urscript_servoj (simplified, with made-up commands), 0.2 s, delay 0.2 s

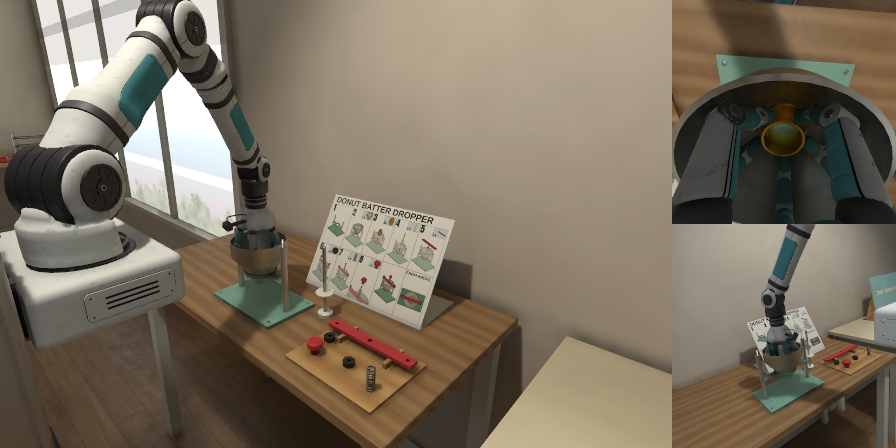R joints -26 43 102 0 35 -13, 539 235 143, 0 0 -100, 77 64 0, 50, tips 0 -34 146, 31 -9 146, 19 26 146, -19 27 146, -33 -10 146. Torso joints 786. Base. Camera -89 -682 609, 68 66 -32, 70 -72 -1
servoj([-0.4556, 0.7484, 1.7846, -0.0040, 0.6077, -0.2325])
rq_move(174)
set_thumb([0.000, -0.034, 0.146])
set_index([0.031, -0.009, 0.146])
set_middle([0.019, 0.026, 0.146])
set_ring([-0.019, 0.027, 0.146])
set_little([-0.033, -0.010, 0.146])
set_torso([0.786])
set_base([0.000, 0.000, 0.0000])

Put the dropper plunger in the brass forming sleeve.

servoj([-0.4555, 0.7406, 1.7862, -0.0038, 0.6143, -0.2323])
rq_move(168)
set_index([0.034, -0.011, 0.146])
set_middle([0.020, 0.028, 0.146])
set_ring([-0.021, 0.028, 0.146])
set_little([-0.034, -0.011, 0.147])
